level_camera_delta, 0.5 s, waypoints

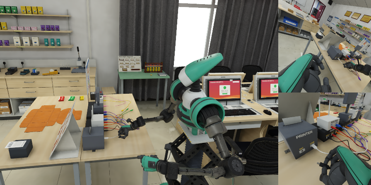R -118 879 1335, -42 85 -31, -60 0 80, 0, tips 17 35 106, 19 56 108, 6 45 62, -10 43 56, -22 41 51. L 69 717 921, 0 40 91, 100 -1 1, 14, tips 17 -27 107, 17 -67 108, 7 -43 75, -10 -41 66, -22 -39 60. Base. Camera 934, 1 35 94, 100 -3 0

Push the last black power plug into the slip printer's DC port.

R461510483501550500500t503515492i504485490r500500500l501499501 L500500500t500500500i500500500m500500500r500500500l500500500
